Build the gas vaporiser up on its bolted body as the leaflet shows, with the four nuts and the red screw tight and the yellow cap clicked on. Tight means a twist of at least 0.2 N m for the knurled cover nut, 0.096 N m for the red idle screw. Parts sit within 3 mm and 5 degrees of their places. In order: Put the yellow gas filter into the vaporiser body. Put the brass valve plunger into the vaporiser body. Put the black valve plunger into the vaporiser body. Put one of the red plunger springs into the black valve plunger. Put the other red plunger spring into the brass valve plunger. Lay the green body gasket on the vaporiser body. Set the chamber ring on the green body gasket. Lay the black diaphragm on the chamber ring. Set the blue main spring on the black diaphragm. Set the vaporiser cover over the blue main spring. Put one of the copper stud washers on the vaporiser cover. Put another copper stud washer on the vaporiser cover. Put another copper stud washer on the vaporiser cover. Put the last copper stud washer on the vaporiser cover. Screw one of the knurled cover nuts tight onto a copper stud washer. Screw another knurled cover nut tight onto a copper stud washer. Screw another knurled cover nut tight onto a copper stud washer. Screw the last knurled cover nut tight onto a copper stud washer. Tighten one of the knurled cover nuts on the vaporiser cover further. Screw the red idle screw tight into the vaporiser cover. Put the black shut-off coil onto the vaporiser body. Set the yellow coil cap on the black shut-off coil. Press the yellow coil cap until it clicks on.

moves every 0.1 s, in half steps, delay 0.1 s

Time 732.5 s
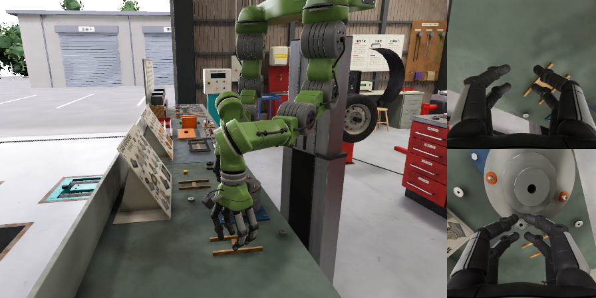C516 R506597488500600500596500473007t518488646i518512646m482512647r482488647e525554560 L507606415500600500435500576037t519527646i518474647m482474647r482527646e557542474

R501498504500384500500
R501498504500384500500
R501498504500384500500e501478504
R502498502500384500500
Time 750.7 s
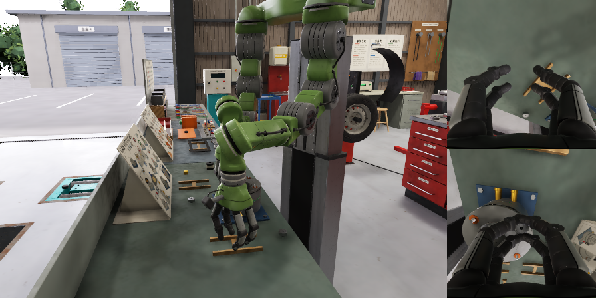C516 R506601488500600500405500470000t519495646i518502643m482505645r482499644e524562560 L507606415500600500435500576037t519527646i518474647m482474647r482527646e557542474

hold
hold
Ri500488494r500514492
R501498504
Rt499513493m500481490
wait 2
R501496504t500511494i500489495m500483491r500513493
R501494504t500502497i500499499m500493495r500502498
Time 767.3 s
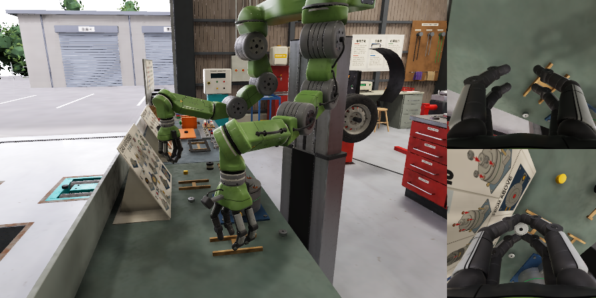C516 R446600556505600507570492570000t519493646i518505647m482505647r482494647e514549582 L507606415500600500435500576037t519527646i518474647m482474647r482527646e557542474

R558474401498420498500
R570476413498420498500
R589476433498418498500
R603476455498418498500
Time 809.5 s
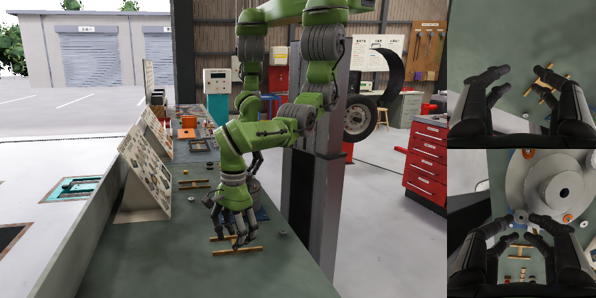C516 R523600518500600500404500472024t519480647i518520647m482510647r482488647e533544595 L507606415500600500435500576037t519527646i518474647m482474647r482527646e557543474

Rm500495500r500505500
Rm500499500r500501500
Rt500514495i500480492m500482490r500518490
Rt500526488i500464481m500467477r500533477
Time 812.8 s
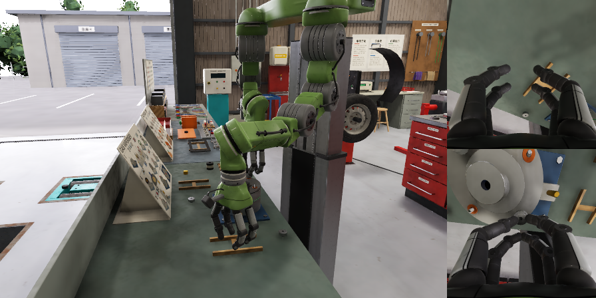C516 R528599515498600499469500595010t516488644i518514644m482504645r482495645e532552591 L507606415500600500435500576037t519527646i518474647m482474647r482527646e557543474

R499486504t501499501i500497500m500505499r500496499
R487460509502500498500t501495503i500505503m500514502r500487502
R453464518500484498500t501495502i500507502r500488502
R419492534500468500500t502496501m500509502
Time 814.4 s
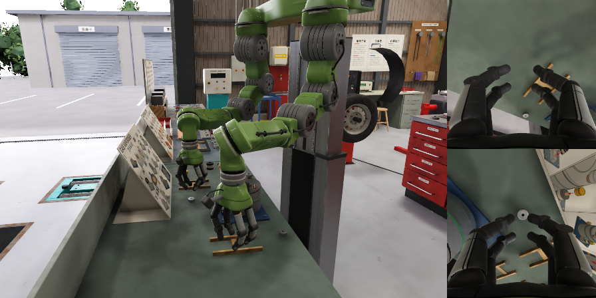C516 R470616517501600501406501534020t519482647i518518646m482518647r482482646e520550576 L507606415500600500435500576037t519527646i518474647m482474647r482527646e557543474

R502534502498488502500
hold
hold
hold
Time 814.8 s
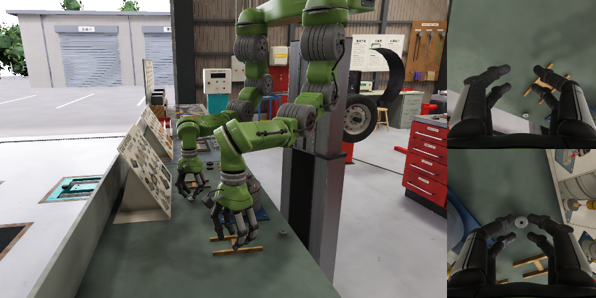C516 R470621517501600501404500527020t519482647i518518646m482518647r482482646e520552575 L507606415500600500435500576037t519527646i518474647m482474647r482527646e557543474

R500514500t500502500i500498500m500498500r500502500
R500526500t500504498i500494498m500494498r500506498
R500528502498500500500t500502500i500499500m500498500r500502500
R500520502t500504499i500495498m500494498r500505498
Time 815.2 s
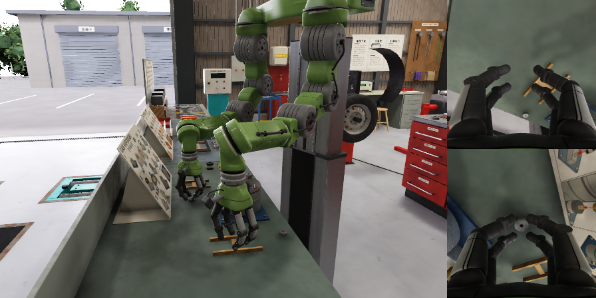C516 R469625517500600501404500527014t519485646i518515645m482515646r482485646e519553575 L507606415500600500435500576037t519527646i518474647m482474647r482527646e557543474

R500510502t500509497i500488496m500488495r500512496
Rt500499501i500501501m500502501r500499501
hold
Ri500508503r500492503
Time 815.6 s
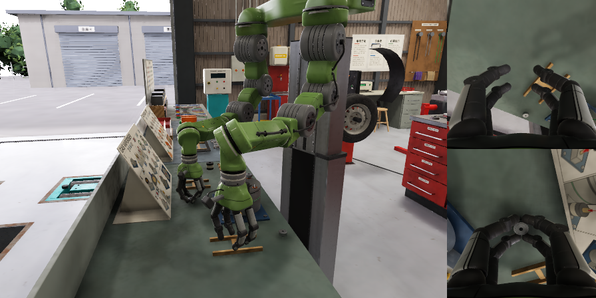C516 R469627517500600500404500527007t519488646i518511645m482510645r482489645e520553575 L507606415500600500435500576037t519527646i518474647m482474647r482527646e557543474

Rt500502500i500500501m500499501r500500501
Rt500505500i500496500m500495500r500504500
Rt500505500i500495500r500505500
Rt500505500i500495500m500495500r500505500
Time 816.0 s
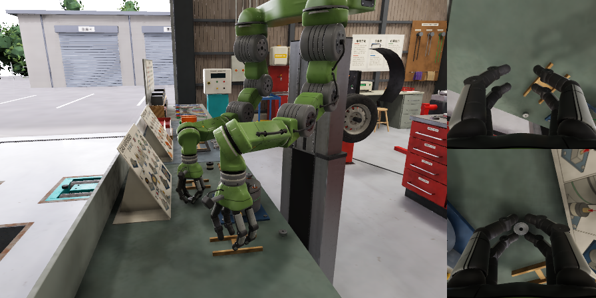C516 R469627517500600500404500527007t519489647i518512646m482511647r482488647e520554575 L507606415500600500435500576037t519527646i518474647m482474647r482527646e557543474

Rt500505500i500495500m500495500r500505500
Rt500505500i500495500m500495500r500505500
Ri500495500m500496500r500505500
Rt500504498i500494497m500494497r500506497
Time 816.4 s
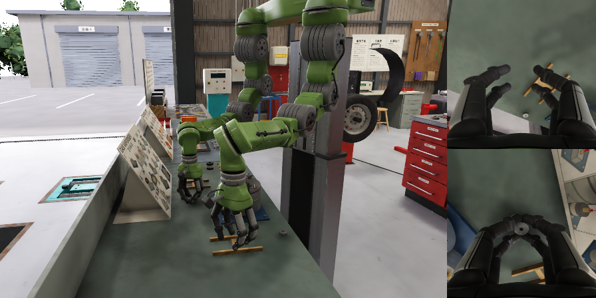C516 R469627517500600500404500527000t519494647i518508647m482507647r482492647e520554575 L507606415500600500435500576037t519527646i518474647m482474647r482527646e557543474

Rt500508496i500488495m500488495r500512495
Rt500509496m500488494
R502496502i500489495r500511495
R502476502m500489495
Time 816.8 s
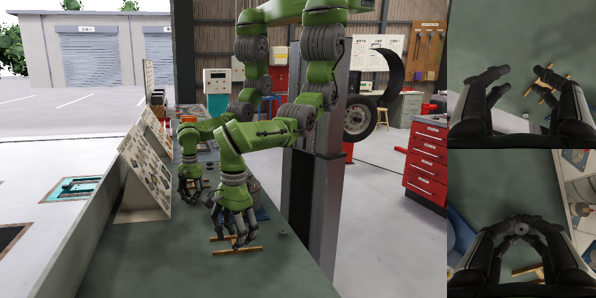C516 R469627517500600500404500527000t519495647i518507647m482506647r482494647e520554575 L507606415500600500435500576037t519527646i518474647m482474647r482527646e557543474

R506452501500498502500
R524432497500492502500
R550426494500484500500
R569426488500480498500
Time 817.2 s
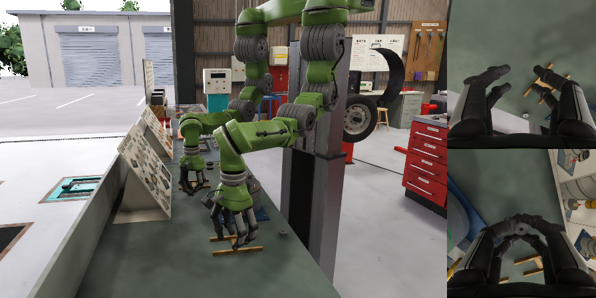C516 R472617516499600500403499523000t519495647i518507647m482506647r482494647e521551576 L507606415500600500435500576037t519527646i518474647m482474647r482527646e557543474

R579432486502480500500
R585436487502480500500
R585438487502480498500
R583442488500480498500
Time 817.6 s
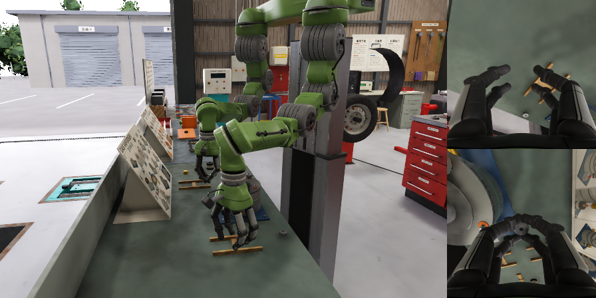C516 R491601513499600500400499508000t519495647i518507647m482506647r482494647e528546581 L507606415500600500435500576037t519527646i518474647m482474647r482527646e557543474

R577450487500482498500
R555478491502486498500
R532506496502492498500
R512514500
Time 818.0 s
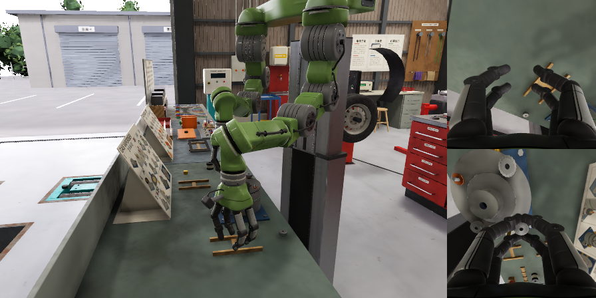C516 R502596511499600500400499498000t519495647i518507647m482506647r482494647e529544583 L507606415500600500435500576037t519527646i518474647m482474647r482527646e557543474

hold
hold
hold
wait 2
R500504500
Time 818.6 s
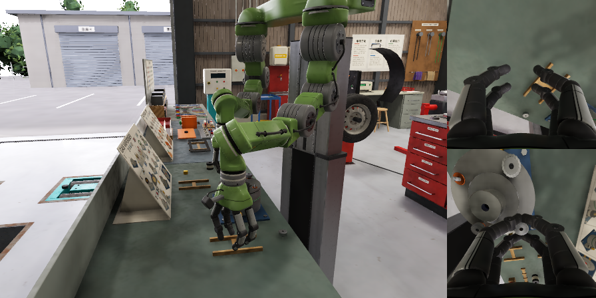C516 R502597511500600500400500498000t519495647i518507647m482506647r482494647e530544583 L507606415500600500435500576037t519527646i518474647m482474647r482527646e557543474

R497508496
R498508498
R500506500
R502508502
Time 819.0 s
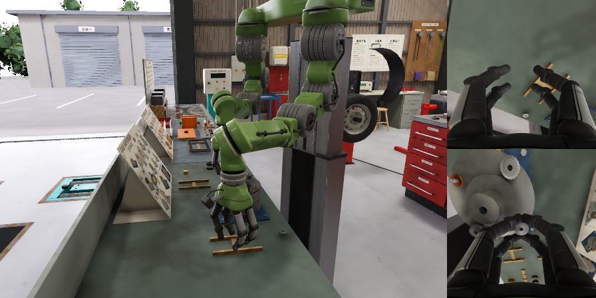C516 R502598510500600500400500498000t519495647i518507647m482506647r482494647e529545582 L507606415500600500435500576037t519527646i518474647m482474647r482527646e557543474

R502510502
R501508504
R501506504t499505498i500492497m500494498r500505498
hold
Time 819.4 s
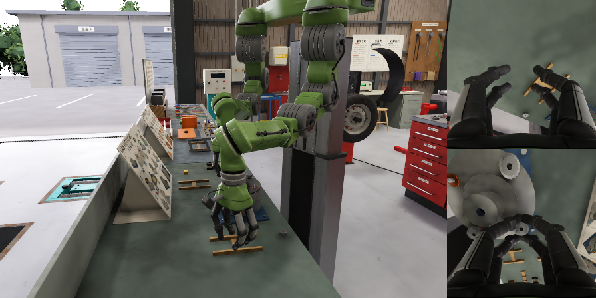C516 R502601510500600500400500498000t519495647i518506647m482503646r482496646e529546582 L507606415500600500435500576037t519527646i518474647m482474647r482527646e557543474

hold
R500498502500548500500t500506497r500506497
R500498502500596500500
R502498502500618502500i500491496m500493497
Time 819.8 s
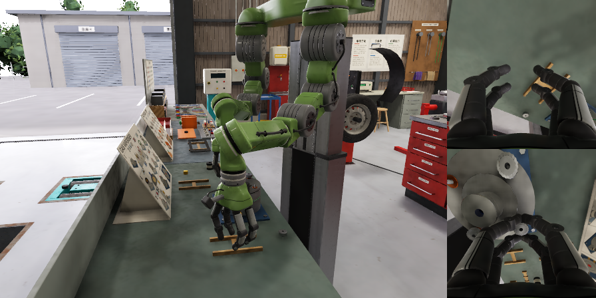C516 R502601510500600500400500509000t519495647i518506647m482503646r482496646e529546582 L507606415500600500435500576037t519527646i518474647m482474647r482527646e557543474

R500498502500620502500t500507497i500490496m500492496r500507497
R500498502500622500500t500508496i500489495m500491495r500508496
R500498502500622500500
R500498502500620500500
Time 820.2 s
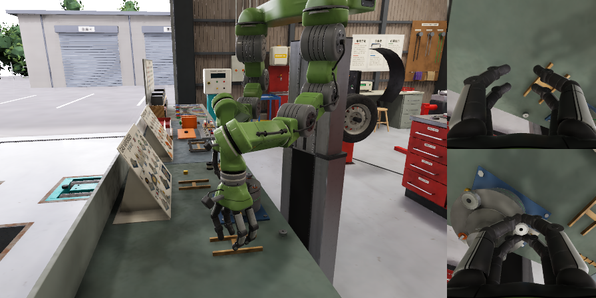C516 R502601511500600500441500581000t519495647i518506647m482503646r482496646e529550582 L507606415500600500435500576037t519527646i518474647m482474647r482527646e557543474

R500498502500622500500e499508496
R500498502500622500500
R500498502500622500500
R500498502500620500500
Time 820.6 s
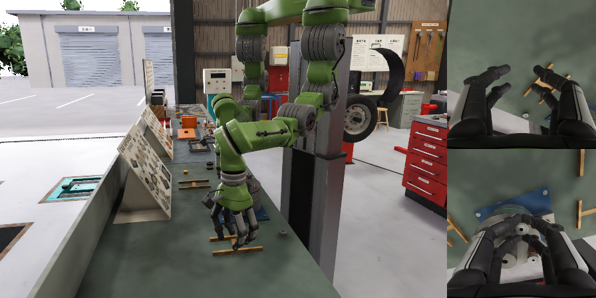C516 R502601510500600500523500597000t519495647i518506647m482504646r482497645e529553581 L507606415500600500435500576037t519527646i518474647m482474647r482527646e557543474

R498498502500620500500t499508497
R498498502500620500500
R500498502500622500500
R501498504500622500500
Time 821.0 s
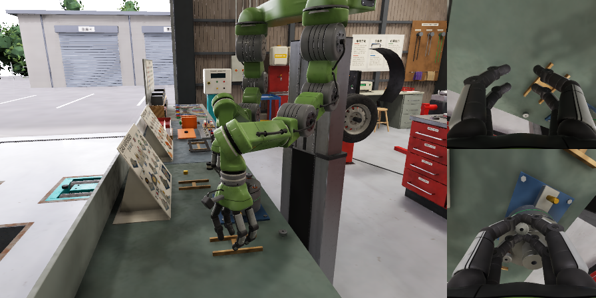C516 R502601510500600500589500546000t519495647i518506647m482505646r482497645e529557580 L507606415500600500435500576037t519527646i518474647m482474647r482527646e557543474

R501498504500622500500
R500498502500620500500
R500498502500620500500
R501498504500620500500e497506496
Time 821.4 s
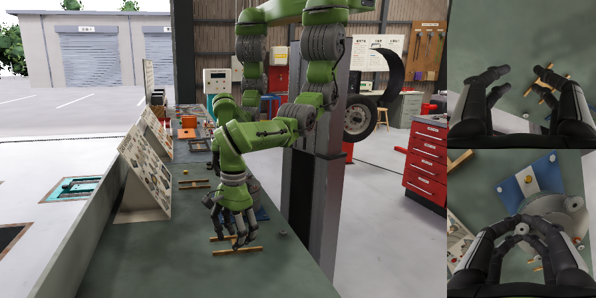C516 R502601510500600500593500462000t519495647i518506647m482505646r482497645e528560580 L507606415500600500435500576037t519527646i518474647m482474647r482527646e557543474

R500498502500622500500
R500498502500622500500e500502498
R500498502500620500500e500500498
R500498502500620500500
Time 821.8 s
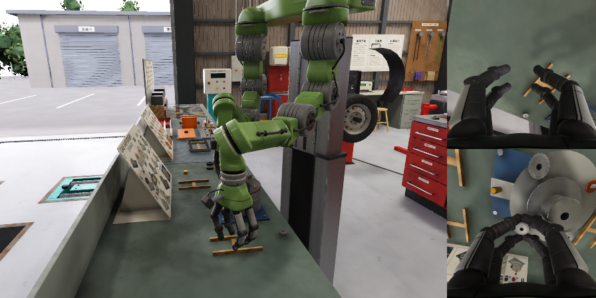C516 R502601510500600500531500405000t519495647i518506647m482505647r482497645e528562579 L507606415500600500435500576037t519527646i518474647m482474647r482527646e557543474

R500498502500620500500e500504498
R500498502498622500500e500500500
R501498504498622500500
R501498504500622500500
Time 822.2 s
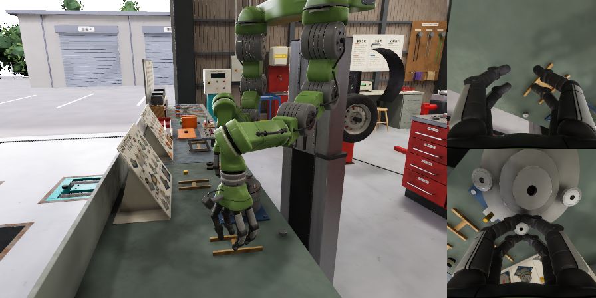C516 R502601510500600500449500414000t519495647i518506647m482504646r482497645e528562579 L507606415500600500435500576037t519527646i518474647m482474647r482527646e557542474

R500498502500614500500
R500498502500572500500
R500498502500528500500
hold
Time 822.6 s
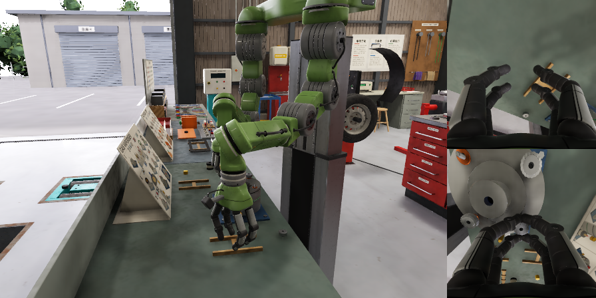C516 R502601510500600500404500471000t519495647i518506647m482504646r482497645e528564578 L507606415500600500435500576037t519527646i518474647m482474647r482527646e557542474

hold
R500496502t500508496r500508497
R500492502500492500500t500505497i500493496m500495497r500504498
R500488502498454500500t500499499i500500499m500502499r500497500
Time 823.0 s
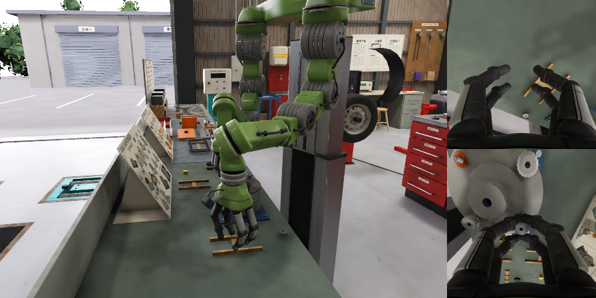C516 R502600510500600500404500471000t519495647i518506647m482504646r482496646e528564578 L507606415500600500435500576037t519527646i518474647m482474647r482527646e557542474

R500486502498412500500t500494500i500505500m500507501r500493501e501476504
R500486502500388500500m500509502r500493501e501466506
R503488504500384500500r500495500e501466506
R503494504500384500500r500498500
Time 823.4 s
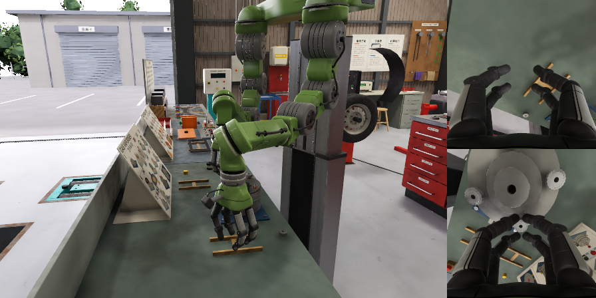C516 R502598510500600500437500422005t519489647i518510647m482510647r482490647e528560579 L507606415500600500435500576037t519527646i518474647m482474647r482527646e557542474

R500496502500384500500m500501500
R500500502500384500500
R500500502500384500500
R501500504500384500500
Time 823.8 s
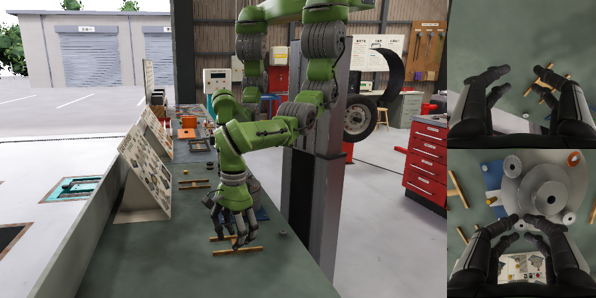C516 R502598510500600500515500401006t519489647i518511647m482512647r482488647e528556580 L507606415500600500435500576037t519527646i518474647m482474647r482527646e557542474

R503498504500384500500
R501498504500384500500
R500498502498384500500e501476504
R500500502500384500500
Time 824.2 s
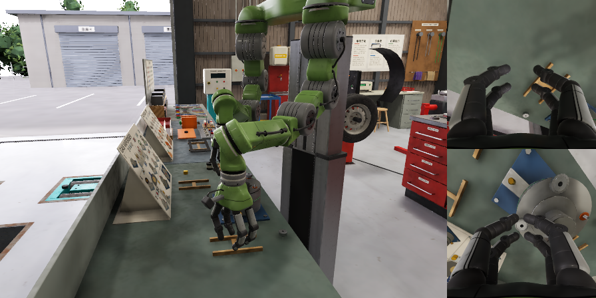C516 R502597510500600501583500444006t519489647i518511647m482512647r482488647e529553580 L507606415500600500435500576037t519527646i518474647m482474647r482527646e557542474

R502500502500384500500
R500498502500384500500
R500498502500384500500
R501500504500384500500
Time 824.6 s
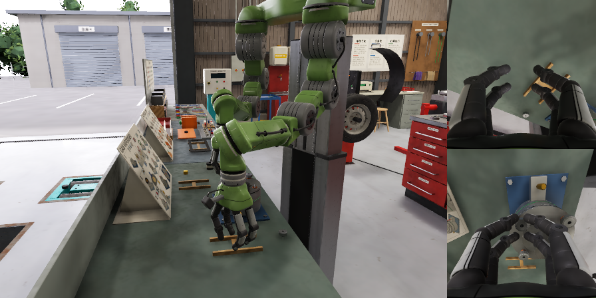C516 R502597510500600501597500523006t519489647i518511647m482512647r482488647e529548581 L507606415500600500435500576037t519527646i518474647m482474647r482527646e557542474

R502498502498384500500
R503498504500384500500
R500498502500382500500
R500500502500384500500
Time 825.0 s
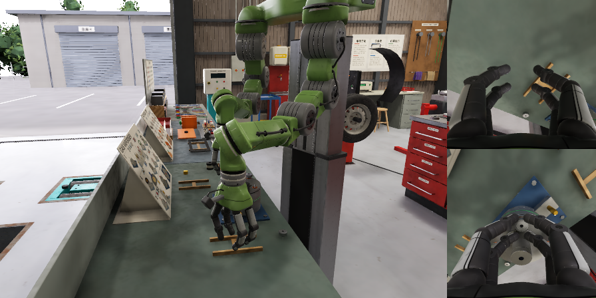C516 R502597510500600501549499587006t519489647i518511647m482512647r482488647e529545582 L507606415500600500435500576037t519527646i518474647m482474647r482527646e557542474

R500500502500384500500
R503500504500384500500e500498502
R501498504500384498500
R500498502498384498500e500502500
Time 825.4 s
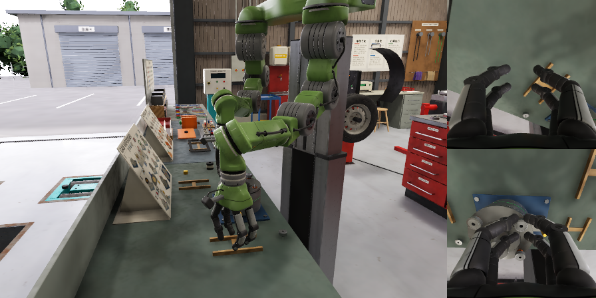C516 R502598510499600501468499595006t519489647i518511647m482512647r482488646e529542582 L507606415500600500435500576037t519527646i518474647m482474647r482527646e557542474

R500500502498384500500
R500506502500384500500e500508500 Le500500498
R502510502500384500500
R500514502500384500500
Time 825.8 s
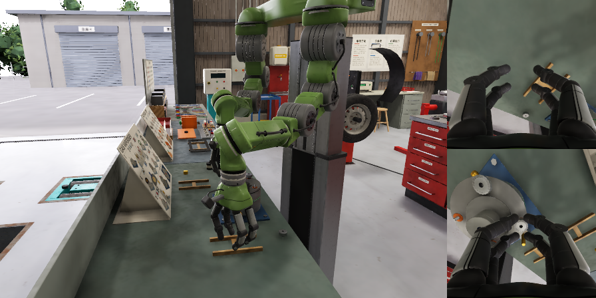C516 R502598510500600500409500541006t519489647i518511647m482512647r482488646e529542582 L507606415500600500435500576037t519527646i518474647m482474647r482527646e557543474

R500512502500390500500
R501508504500428500500
hold
hold
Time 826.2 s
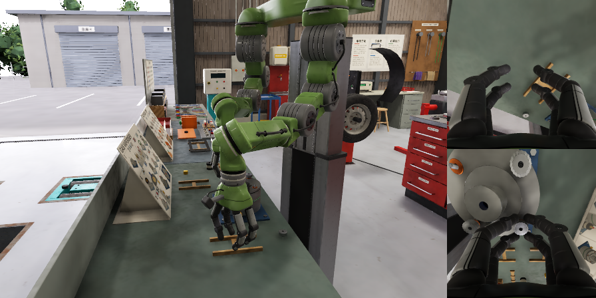C516 R502601510500600500402500480006t519489647i518511647m482512647r482488646e529541582 L507606415500600500435500576037t519527646i518474647m482474647r482527646e557543474

hold
Rt500506500i500495500m500495500r500505500
hold
Rt500506500i500494500m500495500r500505500
Rt500502499i500497499m500498499r500501499
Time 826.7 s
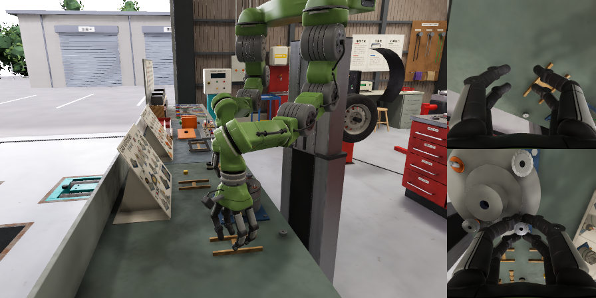C516 R502601510500600500402500480000t519493647i518508647m482508647r482492647e530541583 L507606415500600500435500576037t519527646i518474647m482474647r482527646e557543474

R500500502t499505497i500492496m500493497r500507497
Rt499509495i500487493m500489494r500512494
R500500502500524500500t500511495i500485493m500486494r500514494
R503498504500570500500m500487494
R503498504498604500500r500513494
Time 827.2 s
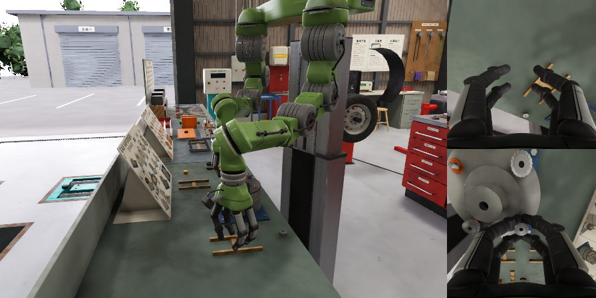C516 R502601510500600500401500485000t519494646i518506646m482505646r482494646e529541582 L507606415500600500435500576037t519527646i518474647m482474647r482527646e557543474

R500498502498616500500i500485493m500486493r500514493
R500498502500618500500t499512494i500483491m500484492r500515492
R500498502500618500500t499513493i500482490m500483491r500517491
R502498502500618500500t499514493i500481490m500482491r500518491
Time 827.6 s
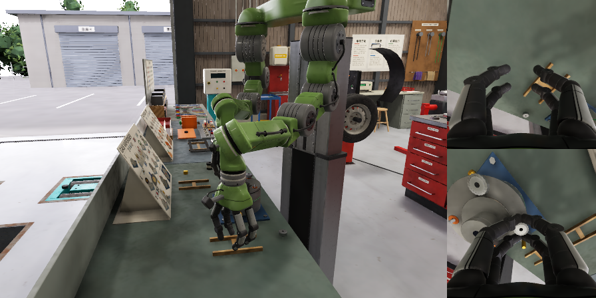C516 R502601510500600500419500559000t519495646i518506646m482505646r482494646e529545583 L507606415500600500435500576037t519527646i518474647m482474647r482527646e557543474

R502498502500620500500m500482490
R500498502500618500500
R500500502500618500500
R500498502500618502500
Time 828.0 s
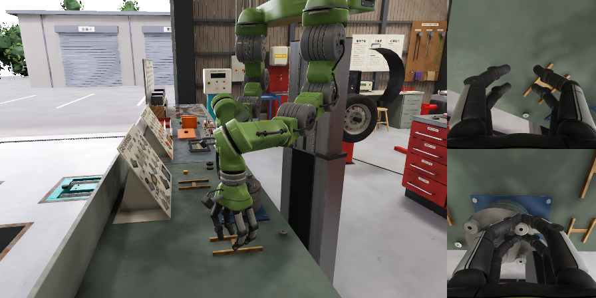C516 R502601510500600500490500600000t519495646i518505646m482506646r482495646e529549582 L507606415500600500435500576037t519527646i518474647m482474647r482527646e557543474

R500498502502620500500
R500498502500618500500
R500498502500618500500
R500498502500618500500
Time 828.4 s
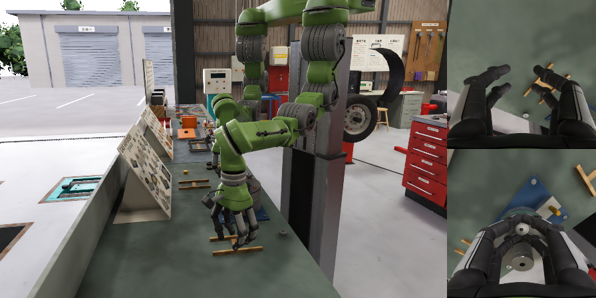C516 R502601510500600500568500573000t518495646i518505646m482506646r482495646e529553581 L507606415500600500435500576037t519527646i518474647m482474647r482527646e557543474

R501498504500620500500
R501498504500618500500
R500500502500618500500
R500500502500618500500e497508496
